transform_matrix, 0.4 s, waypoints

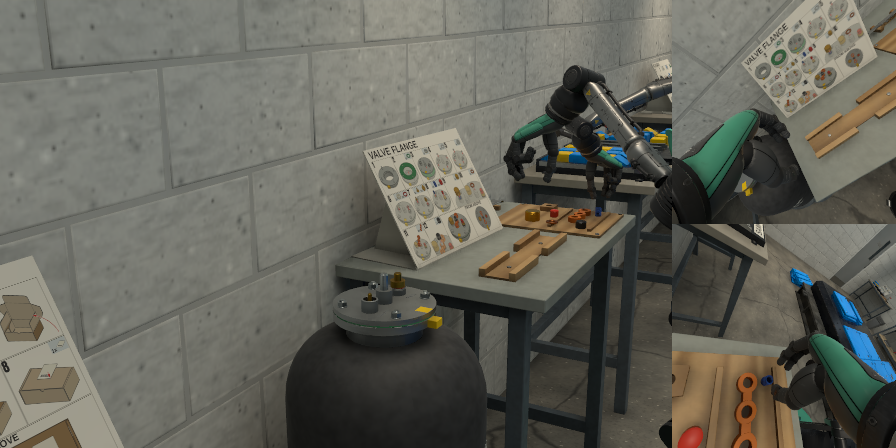R 502 -187 66, 0 0 -100, -28 -96 0, 30, tips 15 24 124, 23 70 126, 6 69 126, -10 40 66, -21 39 60. L 339 399 231, 0 -1 -100, -99 -17 1, 44, tips 15 -17 125, 24 -76 125, 6 -77 125, -10 -40 66, -22 -39 60. Base. Camera -565 1801 567, 71 -66 -26, -69 -73 -3
right matrix: 0.961 -0.278 0.000 0.502 -0.278 -0.961 0.001 -0.187 0.000 -0.001 -1.000 0.066; gripper: 0.030; thumb: 0.015 0.024 0.124; index: 0.023 0.070 0.126; middle: 0.006 0.069 0.126; ring: -0.010 0.040 0.066; little: -0.021 0.039 0.060
left matrix: 0.170 -0.986 -0.004 0.339 -0.986 -0.169 -0.008 0.399 0.007 0.006 -1.000 0.231; gripper: 0.044; thumb: 0.015 -0.017 0.125; index: 0.024 -0.076 0.125; middle: 0.006 -0.077 0.125; ring: -0.010 -0.040 0.066; little: -0.022 -0.039 0.060
base: 0.000 0.000 0.000

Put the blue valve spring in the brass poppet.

right matrix: 0.960 -0.278 -0.002 0.503 -0.278 -0.960 0.000 -0.187 -0.002 0.001 -1.000 0.026; gripper: 0.031; little: -0.021 0.039 0.059
left matrix: 0.169 -0.986 -0.004 0.339 -0.986 -0.169 -0.008 0.399 0.007 0.006 -1.000 0.231; ring: -0.010 -0.040 0.067; little: -0.021 -0.040 0.059
